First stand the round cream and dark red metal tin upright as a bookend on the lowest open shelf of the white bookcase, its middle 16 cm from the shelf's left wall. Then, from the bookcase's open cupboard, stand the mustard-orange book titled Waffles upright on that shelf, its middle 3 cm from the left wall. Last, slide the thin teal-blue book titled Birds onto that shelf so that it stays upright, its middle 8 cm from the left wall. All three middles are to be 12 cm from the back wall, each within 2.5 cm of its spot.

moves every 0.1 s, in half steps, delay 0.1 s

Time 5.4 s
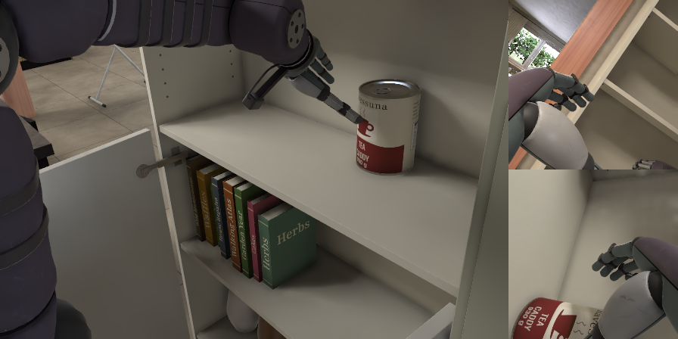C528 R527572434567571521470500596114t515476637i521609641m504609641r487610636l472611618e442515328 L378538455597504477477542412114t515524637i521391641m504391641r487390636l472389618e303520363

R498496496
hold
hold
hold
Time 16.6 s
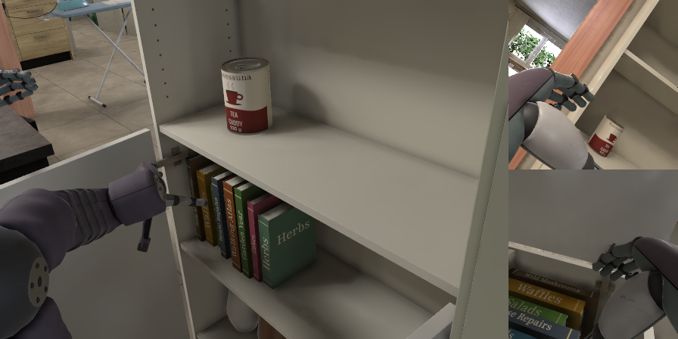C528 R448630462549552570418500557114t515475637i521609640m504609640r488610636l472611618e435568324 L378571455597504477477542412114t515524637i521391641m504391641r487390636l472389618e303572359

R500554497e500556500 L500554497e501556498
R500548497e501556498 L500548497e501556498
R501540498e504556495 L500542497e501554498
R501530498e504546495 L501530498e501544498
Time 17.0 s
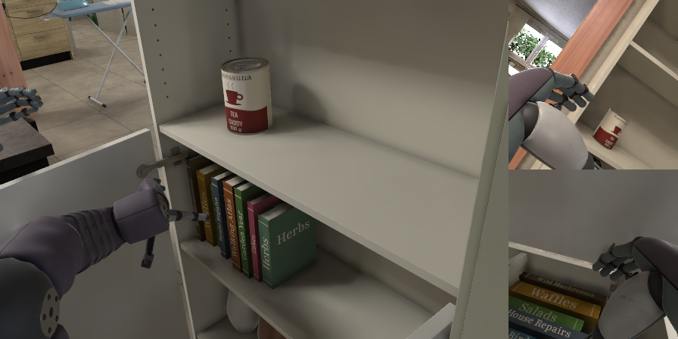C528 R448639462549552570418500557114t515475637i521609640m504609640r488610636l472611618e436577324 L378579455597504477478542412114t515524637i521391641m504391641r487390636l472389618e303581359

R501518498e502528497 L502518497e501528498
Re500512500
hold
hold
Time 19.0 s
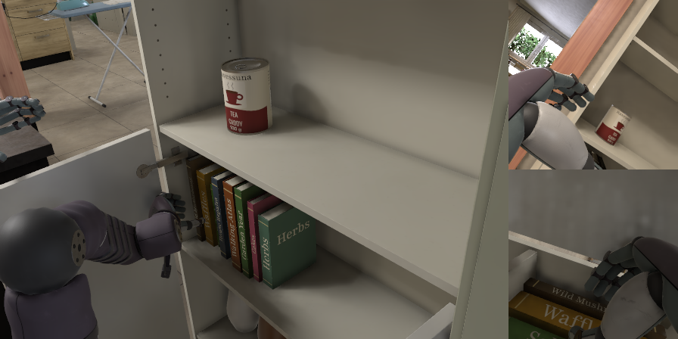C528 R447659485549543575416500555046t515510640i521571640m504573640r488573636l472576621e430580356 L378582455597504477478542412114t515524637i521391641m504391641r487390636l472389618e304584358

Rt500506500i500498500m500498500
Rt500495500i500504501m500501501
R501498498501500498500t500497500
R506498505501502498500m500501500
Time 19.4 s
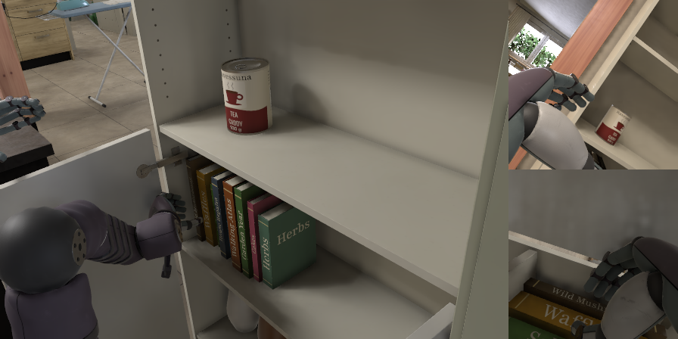C528 R447659485549543575416500555042t515514640i521571641m504571641r488573636l472576621e430580356 L378582455597504477477542412114t515524637i521391641m504391641r487390636l472389618e304584358

R512500514
R518500526503504500500
R525500533503506500500
R528498533
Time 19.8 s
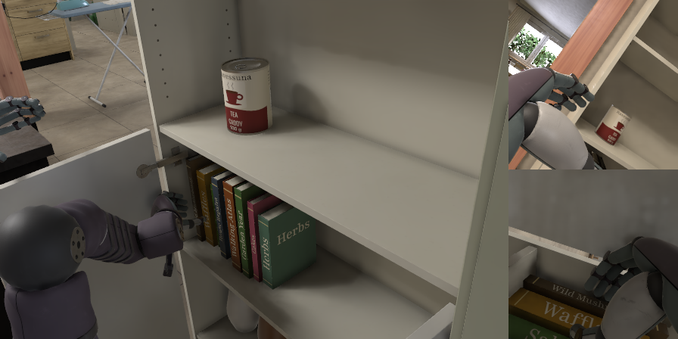C528 R449659488551542575417500556045t515512640i521572641m504572640r488573636l472576621e428581360 L378583455597504477477542412114t515524637i521391641m504391641r487390636l472389618e304584358

R529498528
R528498526
R531498522
R528498520501500498500
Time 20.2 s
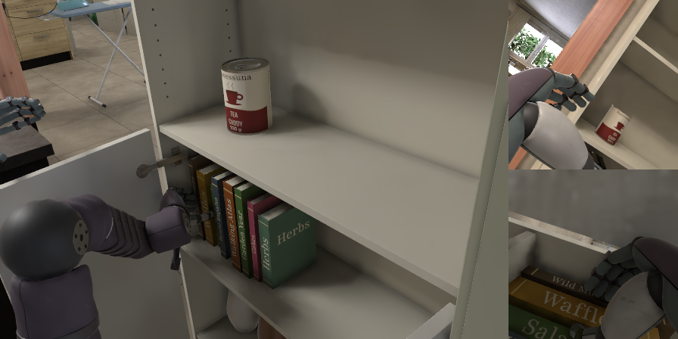C528 R454659493552542574418500557045t515512640i521572641m504572640r488573636l472576621e429582364 L378582455597504477478542412114t515524637i521391641m504391641r487390636l472389618e304584358

R524498518
Rr499500500
hold
hold
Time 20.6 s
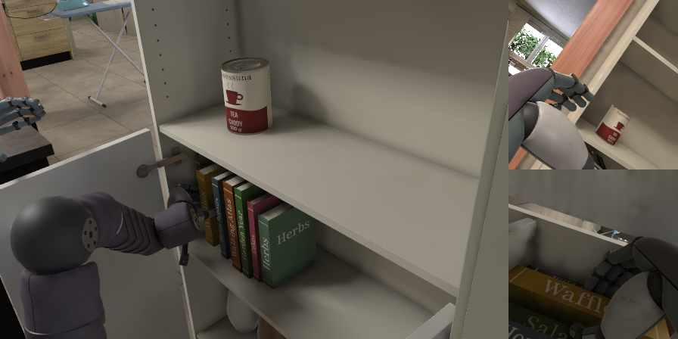C528 R457659496552541574418500558044t515512640i521572641m504572640r487573636l472576621e430583367 L378583455597504477478542412114t515524637i521391641m504391641r487390636l472389618e304584358

hold
Rt499499500
hold
R503498500
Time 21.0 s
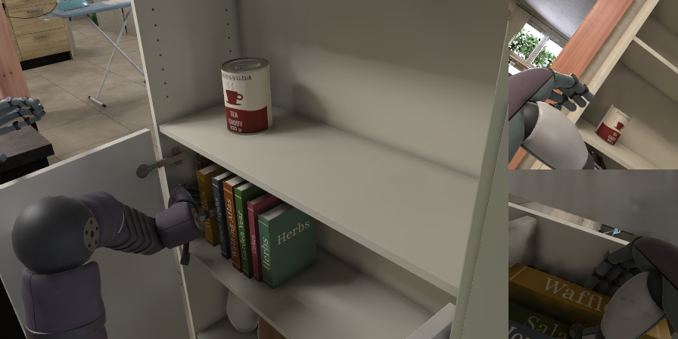C528 R457659496552541574418500557045t515512640i521572641m504572640r487573636l472576621e430583367 L378583455597504477477542412114t515524637i521391641m504391641r487390636l472389618e304584358

hold
Rr501500499
hold
hold
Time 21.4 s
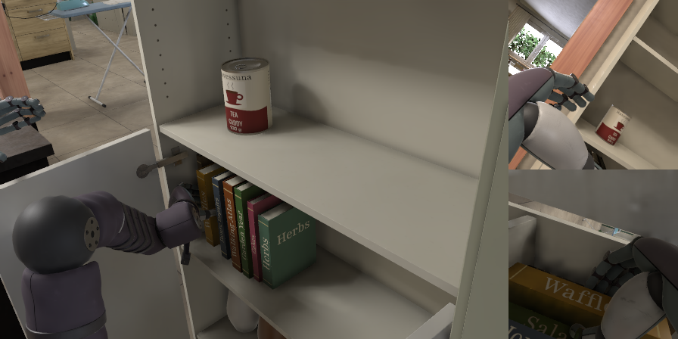C528 R457659496552541574418500557045t515512640i521572641m504572640r488573635l472576621e430583367 L378583455597504477477542412114t515524637i521391641m504391641r487390636l472389618e304584358

Rr500500501
Rt499498500
Rt499504500i500495500m500495500r500496500l500495500
Rt500505500r500495500
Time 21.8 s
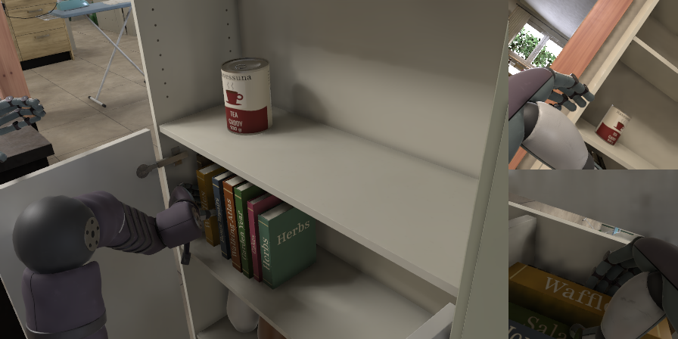C528 R457659496552541574418500557045t515512640i521572641m504572640r488573636l472576621e430583367 L378583455597504477477542412114t515524637i521391641m504391641r487390636l472389618e304584358

Ri500494500m500495500r500495500l500495500
Rt500504500i500501500m500495500r500495500l500495500
Rt500504500m500495500r500495500l500495500
Rt500499500m500499500r500495500l500495500
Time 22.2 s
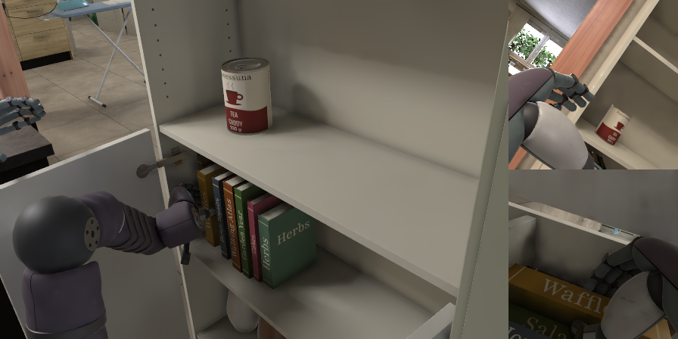C528 R457659496552541575418500557035t515517640i521568641m504565641r488566636l472568621e430583367 L378583455597504477477542412114t515524637i521391641m504391641r487390636l472389618e304584358

R503500500t501509498i500492498m500498498r499495500l500496500
Rt502520496i499486497m500495498r499497501
R503500500t502528492i499484495m500493497r500498500
R496498495t502527493i499487496r500498499l500498499
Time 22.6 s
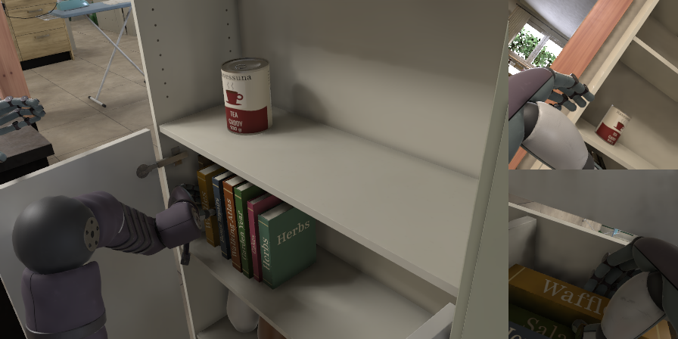C528 R457659496552541575418501557031t515518639i521565640m504564640r487563636l472564621e430583367 L378582455597504477477542412114t515524637i521391641m504391641r487390636l472389618e304584358

R488498486t502528493i500486496m501492498r500497499
R476498475t502527493
R463498466499500502500
R459496458498500503500
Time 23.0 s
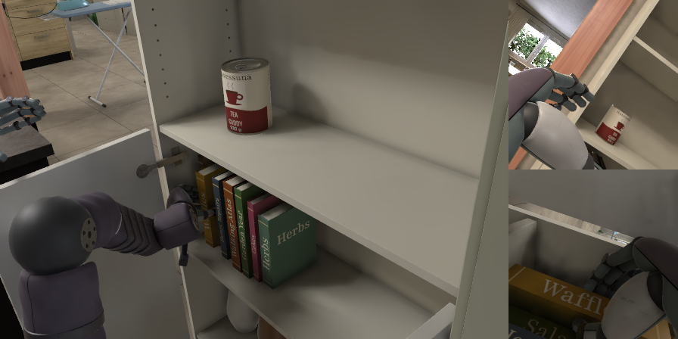C528 R455659494553541575418501557030t515519639i521564640m504563640r487563636l472564620e428582364 L378583455597504477477542412114t515524637i521391641m504391641r487390636l472389618e304584358

R456496451496500505500
R457496447496500505500
R458496445495500506500
R464498451
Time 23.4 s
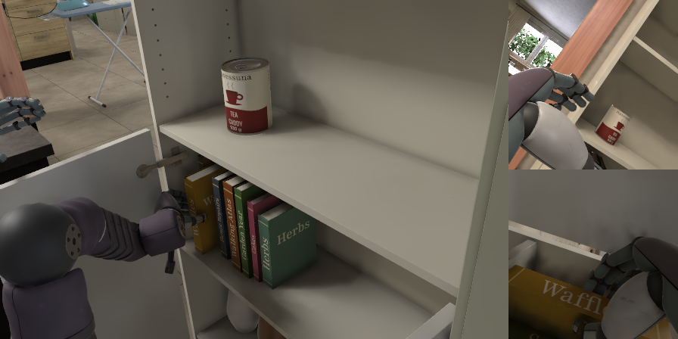C528 R448659487551543574418500557030t515519639i521564640m504563640r487563636l472564620e426580357 L378583455597504477477542412114t515524637i521391641m504391641r487390636l472389618e304584358

R472498460496502505500
R484498474
hold
hold
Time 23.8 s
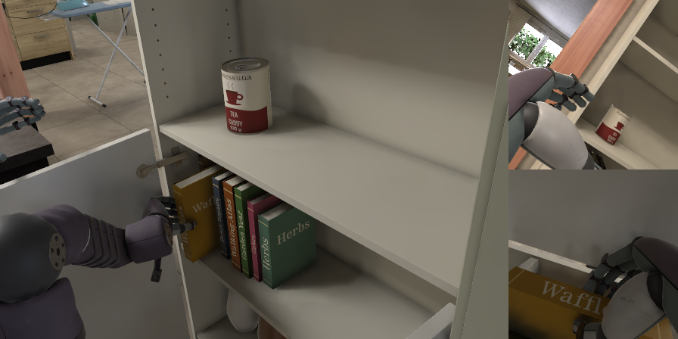C528 R444659481551546573418499557030t515519639i522564641m504563640r487563636l472564620e424580352 L378583455597504477477542412114t515524637i521391641m504391641r487390636l472389618e304584358

hold
hold
R501498498t502521495i499489497m500494498r501498499l500499500
Rt501507499i500496499m500498499r500499500l500499500
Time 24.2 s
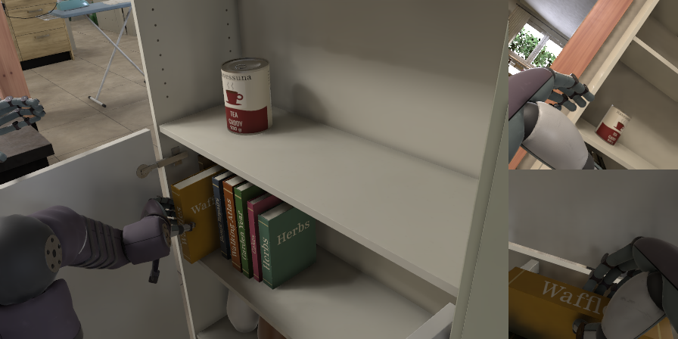C528 R444659480551546573418499558030t515519639i522564641m504563640r487563636l472564620e424580352 L378583455597504477477542412114t515524637i521391641m504391641r487390636l472389618e304584358

Rt500499500i500501500m500501500r500501500l500501500
R503496500t500497500i500503500m500503500r500503500l500503500
R506490505503502500500t500496500i500505500m500505500r500505500l500504500
R513478512504504498500t500492500i500509500m500509500r500510500l500511500
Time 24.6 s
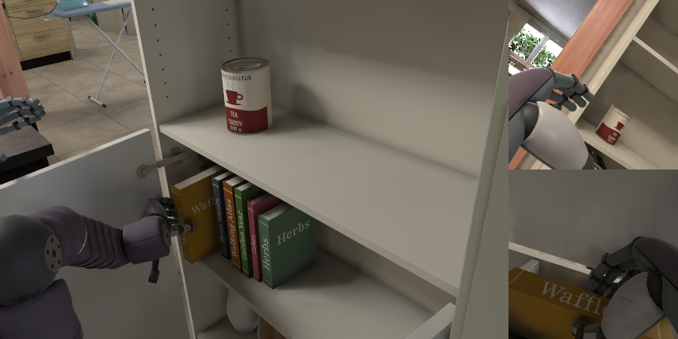C528 R444659481551546573418499558036t515516640i522567641m504566640r488565636l472566620e424580352 L378583455597504477477542412114t515524637i521391641m504391641r487390636l472389618e304584358

R525462523505508496500t500495500i500506500m500507500r500508500
R537448531506510495500
R543438536507512493500
R545436537509514491500
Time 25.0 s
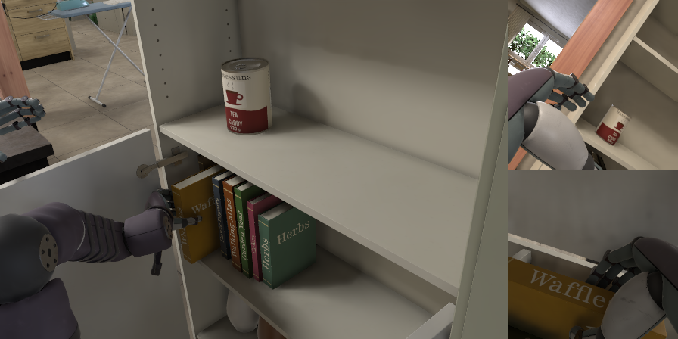C528 R448653484555543572421499561049t515510640i522574641m504574640r488574636l472576620e422580353 L378583455597504477477542412114t515524637i521391641m504391641r487390636l472389618e304584358

R538444533506512492500
R530456524505510494500
R519472514
hold
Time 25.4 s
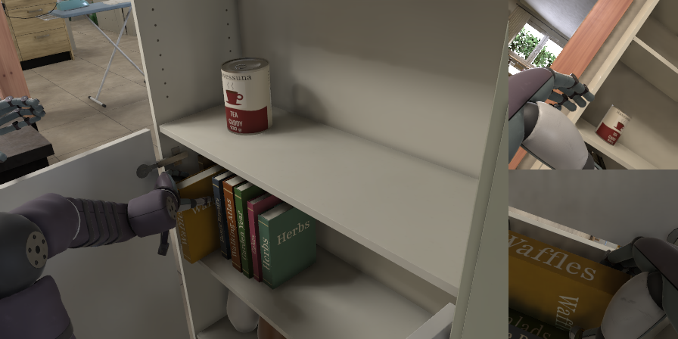C528 R454644490561539569425500566049t515510640i522574641m504574640r488574636l472576620e418581356 L378583455597504477478542412114t515524637i521391641m504391641r487390636l472389618e304584358

Ri499499500
hold
hold
Rt500505500i500495500m500495500r500495500l500495500
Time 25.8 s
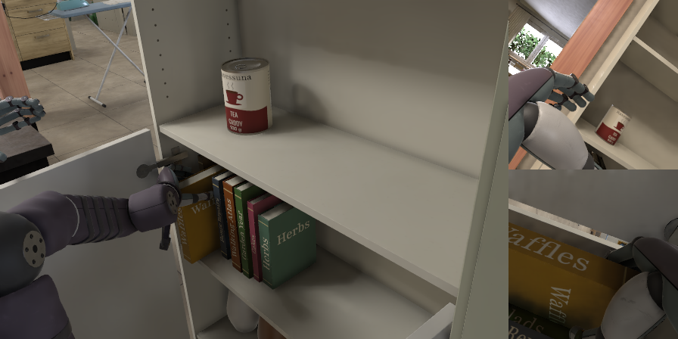C528 R455643490562538569425500566048t515510640i521573641m504574640r488574636l472576620e417581356 L378583455597504477477542412114t515524637i521391641m504391641r487390636l472389618e304584358

hold
Ri500495500m500495500r500495500l500495500
Rt500504500i500495500m500495500r500495500l500495500
Ri500495500m500495500r500495500l500495500
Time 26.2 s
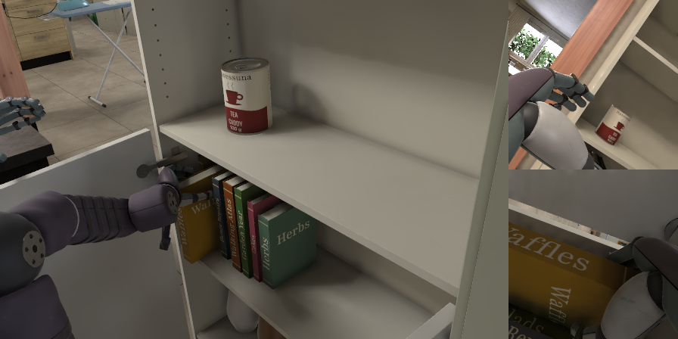C528 R455643490562538569425500566038t515515640i521568641m504568640r488568636l472571620e417581356 L378583455597504477477542412114t515524637i521391641m504391641r487390636l472389618e304584358

Rt500504500i500500499m500495500r500495500l500495500
Rt500504500i500501500m500501500r500495500l500495500
Rt500505499i500496499m500499499r500498500l500495500
Rt501515497i500490498m500496498r500498499
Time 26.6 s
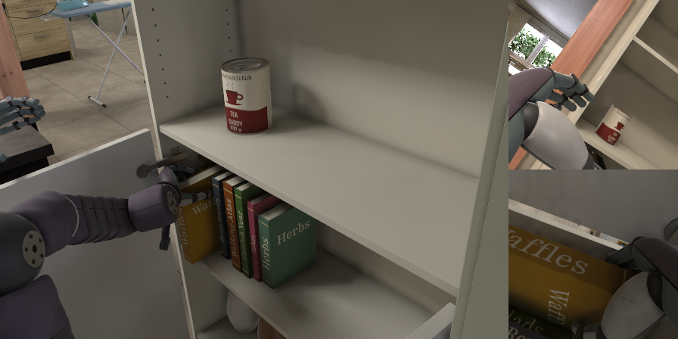C528 R455643490562538569425501566033t515518640i521566641m504565641r487564636l472564620e417581356 L378583455597504477477542412114t515524637i521391641m504391641r487390636l472389618e304584358

Rt502524494i499485496m500492498r500496499
R500496497t502526493i499485495m500492497
R496490492t502527493i499484495m500492498r501496499l500499500
R487482483m500492497r501495498
